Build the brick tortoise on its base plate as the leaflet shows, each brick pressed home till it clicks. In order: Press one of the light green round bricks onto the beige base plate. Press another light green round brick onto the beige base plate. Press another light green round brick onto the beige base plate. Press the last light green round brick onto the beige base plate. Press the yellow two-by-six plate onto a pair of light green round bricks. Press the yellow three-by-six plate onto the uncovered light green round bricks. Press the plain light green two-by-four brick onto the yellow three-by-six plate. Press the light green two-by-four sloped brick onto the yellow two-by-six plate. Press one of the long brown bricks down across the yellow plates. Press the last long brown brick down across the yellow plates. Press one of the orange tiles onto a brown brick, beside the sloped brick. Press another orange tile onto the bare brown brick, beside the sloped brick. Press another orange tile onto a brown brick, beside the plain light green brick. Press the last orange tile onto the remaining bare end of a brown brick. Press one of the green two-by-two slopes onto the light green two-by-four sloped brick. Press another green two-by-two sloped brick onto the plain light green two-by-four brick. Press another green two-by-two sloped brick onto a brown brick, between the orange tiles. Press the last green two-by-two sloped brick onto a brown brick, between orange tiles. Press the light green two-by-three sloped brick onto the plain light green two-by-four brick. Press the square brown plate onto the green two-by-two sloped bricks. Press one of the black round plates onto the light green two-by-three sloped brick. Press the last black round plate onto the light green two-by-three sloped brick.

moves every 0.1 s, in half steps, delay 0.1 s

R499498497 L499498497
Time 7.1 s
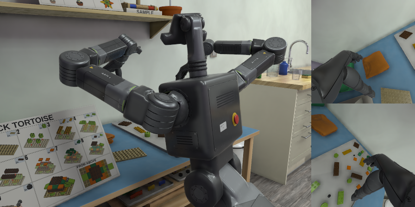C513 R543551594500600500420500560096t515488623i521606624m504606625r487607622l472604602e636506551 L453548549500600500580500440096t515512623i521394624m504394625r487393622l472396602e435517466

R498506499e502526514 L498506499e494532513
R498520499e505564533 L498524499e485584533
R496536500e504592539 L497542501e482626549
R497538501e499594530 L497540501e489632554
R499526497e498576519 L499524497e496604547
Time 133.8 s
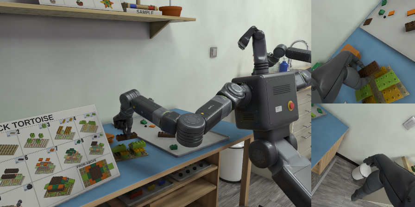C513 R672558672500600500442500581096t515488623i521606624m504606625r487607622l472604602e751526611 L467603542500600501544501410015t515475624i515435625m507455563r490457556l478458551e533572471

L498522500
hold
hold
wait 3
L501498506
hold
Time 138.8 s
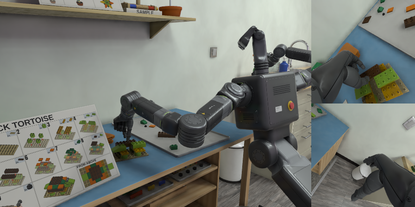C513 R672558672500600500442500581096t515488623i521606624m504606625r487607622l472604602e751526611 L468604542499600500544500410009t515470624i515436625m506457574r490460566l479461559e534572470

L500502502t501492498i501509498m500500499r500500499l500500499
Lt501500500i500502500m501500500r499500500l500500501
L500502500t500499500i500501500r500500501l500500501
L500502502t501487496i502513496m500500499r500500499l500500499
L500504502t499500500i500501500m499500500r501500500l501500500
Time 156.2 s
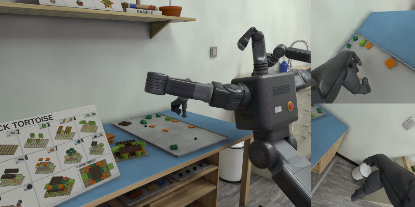C513 R672558672500600500442500581096t515488623i521606624m504606625r487607622l472604602e750527611 L541603621499600500538500408024t516481606i517426608m506456575r490460566l478461560e503539537

L569536539
L537556518500500500500
L512556506
L502544500
L500522498
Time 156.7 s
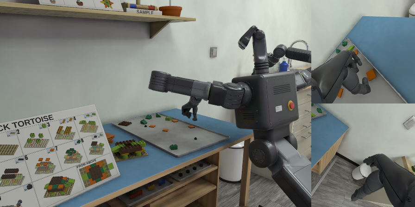C513 R672558672500600500442500581096t515488623i521606624m504606625r487607622l472604602e751526611 L556613630500600500538500407024t516481606i517426608m506456575r490460566l478461560e507543558

hold
hold
hold
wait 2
L497498495
hold
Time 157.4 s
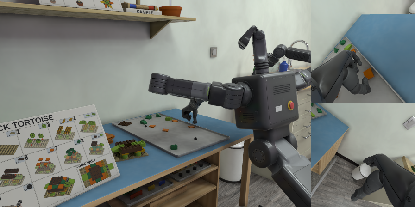C513 R672558672500600500442500581096t515488623i521606624m504606625r487607622l472604602e751526611 L556616630500600500538500407024t516481606i517426608m506456575r490460566l478461560e507545558

hold
hold
L501520498e499506506
L501540496e500518510
L499544496
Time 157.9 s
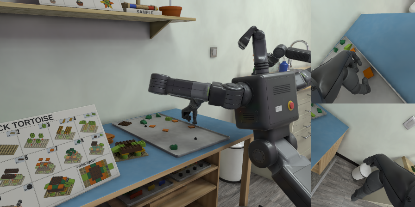C513 R672558672500600500442500581096t515488623i521606624m504606625r487607622l472604602e751526611 L556618630500600500538500407024t516481606i517426608m506456575r490460566l478461560e506545558

L498532499
L500518498
L500510498t500498500i500503500
L500504498500502500500t501496500i501505500
L500504498
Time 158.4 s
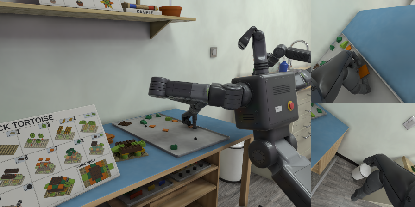C513 R672558672500600500442500581096t515488623i521606624m504606625r487607622l472604602e751526611 L556624630500600500538500407023t516480606i517427607m506456575r490460566l478461560e506549559

Li500505500
Lt500497500i500505500
hold
Lt500501500i500500501
Lt500496499i500504499m500500498r500500499l501500499
Lt501491497i502509496m500500497r500500497l501500497
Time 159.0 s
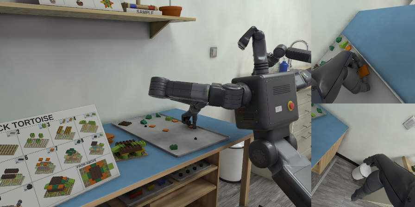C513 R672558672500600500442500581096t515488623i521606624m504606625r487607622l472604602e751526611 L556624630500600500537500407017t517477606i517433607m506456575r490460566l478461560e506550559

Lt501486496i502512495m500500497
L500500498t501488496m500500497r500500497
Lt501486495i502514494m500500497r500500497l500500498
L500496498m500500497l500500498
L500492498m500500497r500500497l500500498
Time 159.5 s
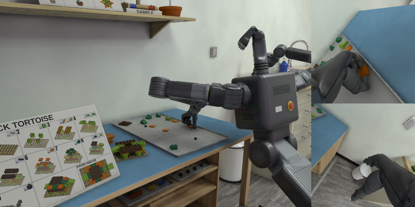C513 R672558672500600500442500581096t515488623i521606624m504606625r487607622l472604602e751526611 L556624630500600500537500407016t517475606i517433607m506456570r490460562l479460556e506549559

L500482498m500500497r500500497l501499498
L500468498
L500448498m500500497r500499497l500499498
L498426499e503450487
L483418490
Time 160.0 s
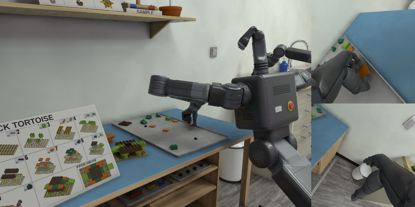C513 R672558672500600500442500581096t515488623i521606624m504606625r487607622l472604602e751526611 L556618630500600500537500407015t517475607i517433607m506456566r491460559l479459553e506546558

L459426473500498500500m500499498r499499499l500499498
L429450453
L410474439
L402490433r500499499e488516361
L401498429500498500500e501518364
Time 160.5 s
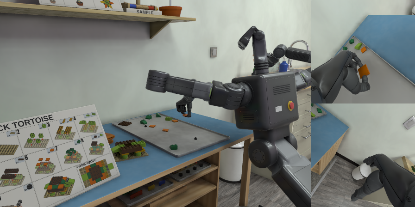C513 R672558672500600500442500581096t515488623i521606624m504606625r487607622l472604602e751526611 L544604622500600500538500407016t517475607i517433607m506455563r490458557l478458551e503540539

L403498428
L405498426498498500500
L404502424498498500500
L406500423
L408500421500498500500
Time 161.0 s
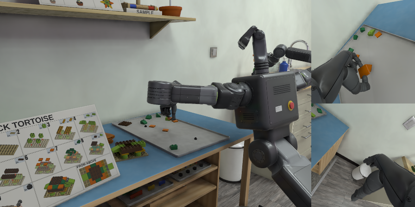C513 R672558672500600500442500581096t515488623i521606624m504606625r487607622l472604602e751526611 L518604603500600500539500408016t517475607i517433607m506455563r490458556l478458551e508549501

L411498420500498500500
L411498418
L413498418
L414500415499498502500e548538442
L418500414e543538449
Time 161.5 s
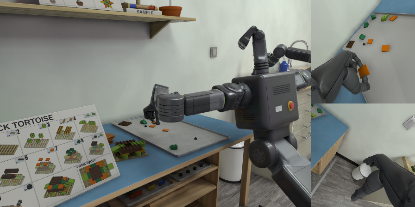C513 R672558672500600500442500581096t515488623i521606624m504606625r487607622l472604602e751526611 L499604585500600500540500409016t517475607i517433607m506455563r490458556l478458551e517556484

L418500412500498500500e541534455
L419498410500498500500e537528465
L423500409
L425498409498498500500
L427500408
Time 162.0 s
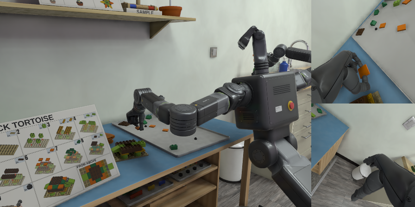C513 R672558672500600500442500581096t515488623i521606624m504606625r487607622l472604602e751526611 L479604563500600500542500409016t517475607i517433607m506455563r490458556l478458551e527564474

L429500408498498500500
L437502414e509510494
L448506428e507512496
L461514448e504512499
L476522467e502506500
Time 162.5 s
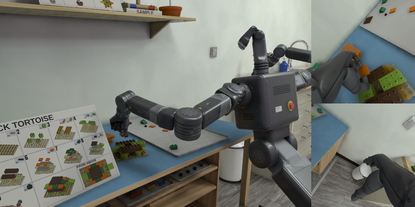C513 R672558672500600500442500581096t515488623i521606624m504606625r487607622l472604602e751526611 L463605541500600500543500410016t517475607i517433607m506455563r490458556l478458551e530566471

L488522484e500502500
hold
L500502502
hold
L500500502
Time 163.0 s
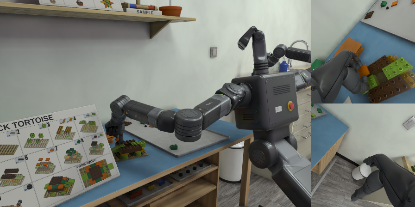C513 R672558672500600500442500581096t515488623i521606624m504606625r487607622l472604602e750526611 L459608536500600500543500410016t517475607i517433607m506455563r490458556l478458551e531567471

hold
L500504502
L501508504500502500500
L501510504
L500508502
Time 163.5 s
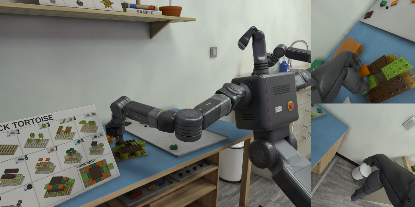C513 R672558672500600500442500581096t515488623i521606624m504606625r487607622l472604602e751526611 L459610536500600500543500409016t517475607i517433607m506455563r490458556l478458551e531567471

L500504502
L500502502
L500502502
L500504502
hold
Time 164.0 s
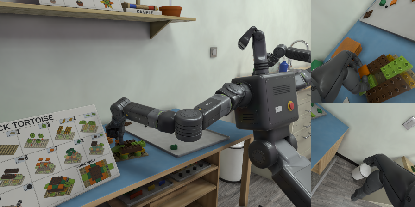C513 R672558672500600500442500581096t515488623i521606624m504606625r487607622l472604602e750526611 L459611537500600500542500409016t517475607i517433607m506455563r490458556l478458551e531567471

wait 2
L500500500t501489496i502511496
L500498500t500496499i501504499
L500494502t500501500i500499500
L500490502t500502500
L500486502t500503500i500498500
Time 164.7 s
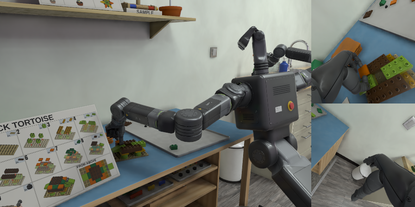C513 R672558672500600500442500581096t515488623i521606624m504606625r487607622l472604602e751526611 L459611536500600500542500409016t517475607i518433608m506455563r490458556l478458551e531567471

L500486502t500497499i500502499m500501511r500502510l501503509
L500488502t501490497i501508497m500501509r500502508l501502507
L501490504t500497499i500502500m500501509r500501509l500502508
Lt500497500i500504501r500500503l500500503
L500498502t500500501i500503502m500500502
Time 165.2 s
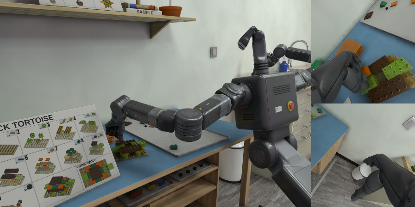C513 R672558672500600500442500581096t515488623i521606624m504606625r487607622l472604602e751526611 L459608537500600500542500409009t518470605i518437606m506457572r490460564l479461558e531567471

L502502501t500498501
L500504502t500497500i500503500
L500504502t500496500i500502500
L500504502t500496500
L500508502t501498499i501504498
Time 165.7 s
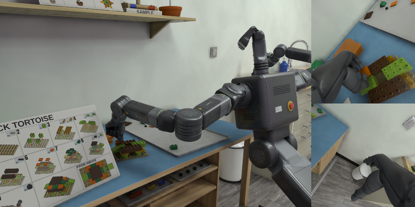C513 R672558672500600500442500581096t515488623i521606624m504606625r487607622l472604602e750526611 L459609537500600500542500409005t517468606i518440608m506457574r490460566l479461560e531567471

L500512500t501493497i502508496m500500498r500500498l500500498
L500514500t500501500i500501500m500500501r500500501l501500500
L500516500t500497499i500503499m500500499r500500499l500500499
L500518500t500494498i500504499m500500497r500500497l500500497
L500522500t500496499i500502500r500500497l501500497
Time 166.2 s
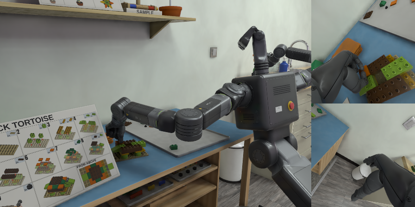C513 R672558672500600500442500581096t515488623i521606624m504606625r487607622l472604602e751526611 L460611537500600500542500409000t518463604i519446605m506457574r490460566l479461559e531567471

Lt500499501i500499501m500500497r500500497
Li499496503m500500497r500500497l501499498
L501516498t500502503m500500497l500500498
Lt500503503i499495504m500500497
Lt500504503m500499499r500499499l500499499
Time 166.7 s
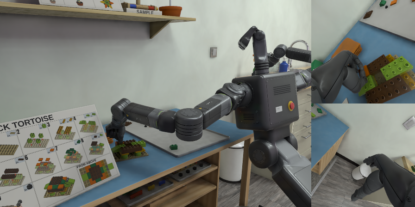C513 R672558672500600500442500581096t515488623i521606624m504606625r487607622l472604602e750526611 L459611537499600501542501409000t518460602i520448603m507457568r490460561l479460555e531567471

L500518498i499494504m500500501r500499501l500499501
L501524498t500505503m500500503l500500502
L501526498m500500503r500500502
Lm500500503r500500502l500501502
Lr500500502l500500502
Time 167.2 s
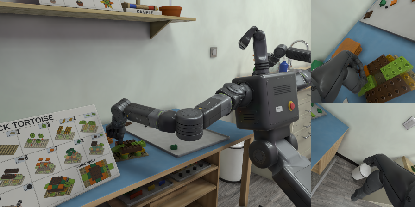C513 R672558672500600500442500581096t515488623i521606624m504606625r487607622l472604602e750526611 L459612537499600501543501409000t518460602i520447602m507457569r490459561l479460556e531567471

Lt500504504m500500502
Lr500500502
L501522498
L501510498m500500501
L501494498l500500501
L502474500
L504458509500500500500t500503502e499504502
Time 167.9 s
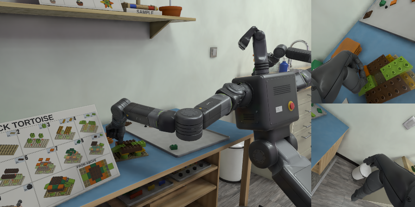C513 R672558672500600500442500581096t515488623i521606624m504606625r487607622l472604602e750526611 L460611537500600500542500409000t518462604i519445604m507457572r491459565l479460558e531566471

L521456536t500502501i499498501m500500501
L540466567t500503501i499497501r500501501
L554482590t500504501i499496501m500500502l500501501
L559492603t500503500
L562498607i500498500
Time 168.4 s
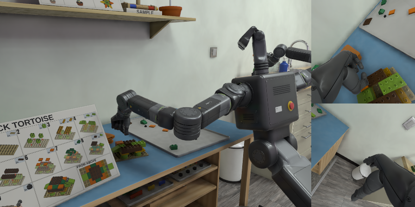C513 R672558672500600500442500581096t515488623i521606624m504606625r487607622l472604602e751526610 L466603547500600500542500409004t518467606i518439608m507457574r491460565l478461559e529565472

L564498606e470484530
L564498608500502500500
L562498609
L564502606
L564500606
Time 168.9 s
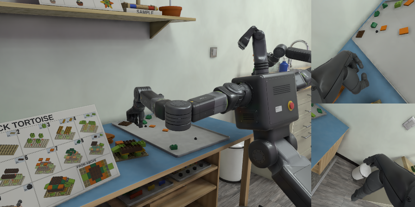C513 R672558672500600500442500581096t515488623i521606624m504606625r487607622l472604602e751526611 L481603573500600500542500409006t518468606i518437608m507457575r491460566l478461560e521559480

L564500606
L564498606
L562498605
L564498606e458456600
L564500606e465456613
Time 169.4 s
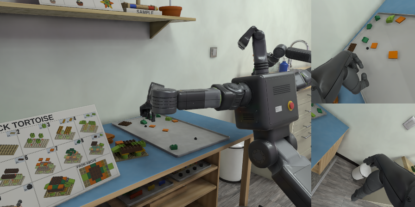C513 R672558672500600500442500581096t515488623i521606624m504606625r487607622l472604602e751526611 L497603599500600499541500409006t518468606i518437608m507457575r491460566l478461560e509550499

L562498607e473458613
L562500607502502500500e481468620
L564498606e490474622
L563500604e498478624
L564498604500500500500e506484624
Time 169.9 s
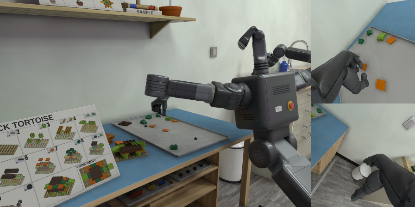C513 R672558672500600500442500581096t515488623i521606624m504606625r487607622l472604602e750526611 L512604625500600500541500409006t518468606i518437608m507457575r491460566l478461560e503541527

L564496604e516484622
L563500602e524490618
L561502601e530494610
L557516593e535504607
L538536565
